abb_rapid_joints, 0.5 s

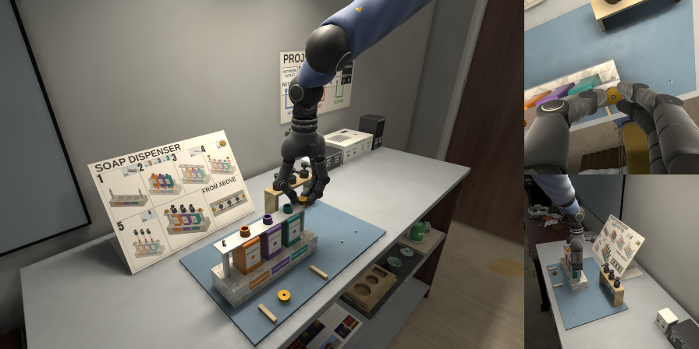R joints 133 3 -123 109 -48 31 -61, 640 134 988, 0 1 -100, -25 -97 -1, 14, tips 0 -19 176, 15 17 177, -15 18 178. Torso joints 584. Base. Camera 165 552 1341, 77 -48 -42, -54 -84 -3
MoveAbsJ [132.7,3.0,-122.7,109.0,-48.2,31.0,-60.5], vmax, fine, tool0;
g_MoveTo 13.9;
Set_thumb [0.0,-18.9,175.6];
Set_index [15.2,16.5,177.3];
Set_middle [-15.2,18.4,177.6];
Set_torso [584.0];
Set_base [0.0,0.0,0.0];

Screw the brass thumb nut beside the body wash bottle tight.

MoveAbsJ [127.7,5.6,-116.6,108.3,-57.3,28.5,-6.0], vmax, fine, tool0;
g_MoveTo 0.3;
Set_thumb [0.0,-0.9,167.6];
Set_index [15.2,3.5,172.2];
Set_middle [-15.2,4.2,172.4];
Set_base [0.0,0.2,0.0];
